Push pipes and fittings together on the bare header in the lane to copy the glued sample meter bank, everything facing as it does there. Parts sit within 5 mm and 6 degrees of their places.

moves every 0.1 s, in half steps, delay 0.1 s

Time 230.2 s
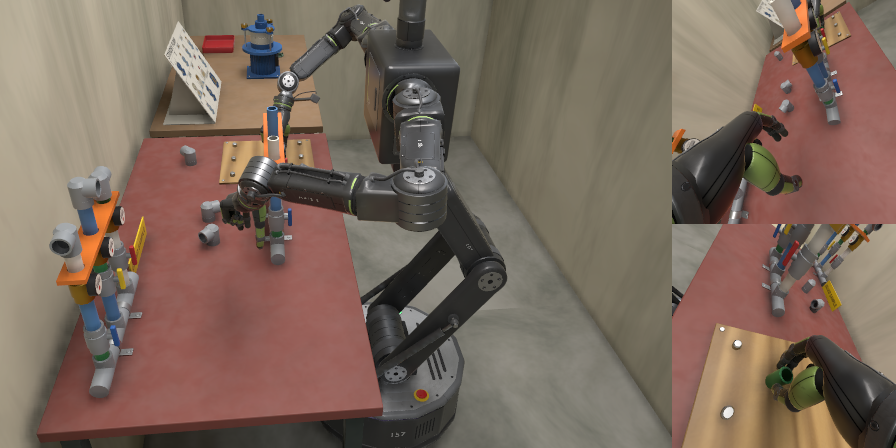C535 R459723661500600500464500407022t516530623i523567625m506568625r490540564l479539558e519634716 L457686500500600501553500415064t515493624i524414625m507414625r490460566l479461560e536631450

Rt500506499i500496499m500496499r500501499l500500499
Rt501511497i499493499m500493498r500500497l500500497
Rt501515495i499492498r500500497l501500497
Rt502522492i499489497m500489496r500500497
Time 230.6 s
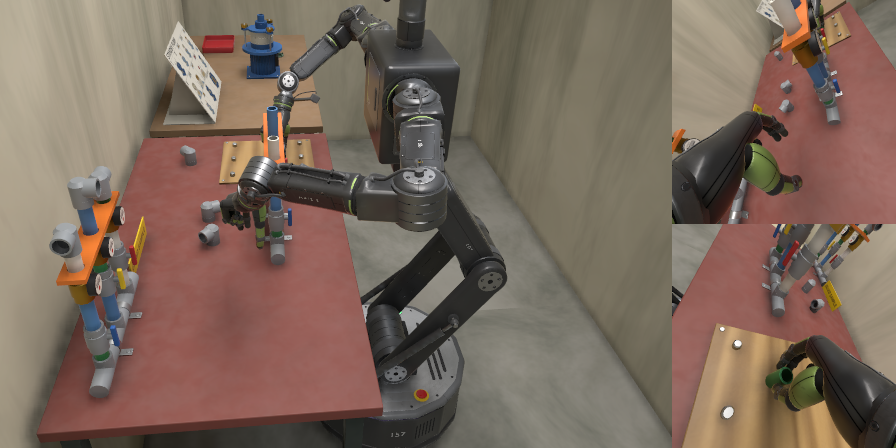C535 R459723662500600500464500407020t515531623i524566625m506566625r490541564l479539558e519634716 L457686500500600501553500415064t515493624i524414625m507414625r490460566l479461560e536631450

R500496500t503523491i499488496m500489495r500500497l501501498
Rt504529487i498485495m499485493l500500498
R502494501t504530486i497484494m499484493r500500497l500500498
R503488500t504533485i497482494m499482493r500501497l500500498
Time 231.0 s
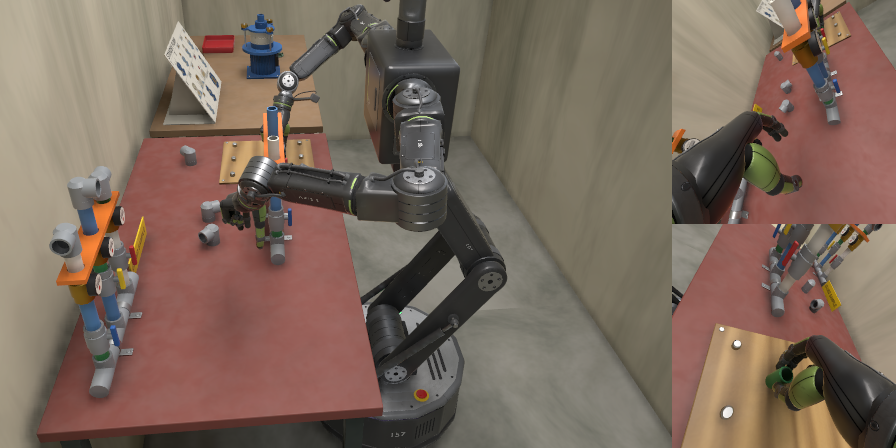C535 R459722662500600500464500407018t516533623i524565625m506566624r490540560l479540555e519634716 L457686500500600501553500415064t515493624i524414625m507414625r490460566l479461560e536631450

R501476498t504532485i497481494l500501498
R500454500
R501428498t504530486i497483494m500484493r499501498l500501499
R503408492t503527489i498484495m500485494l500501499
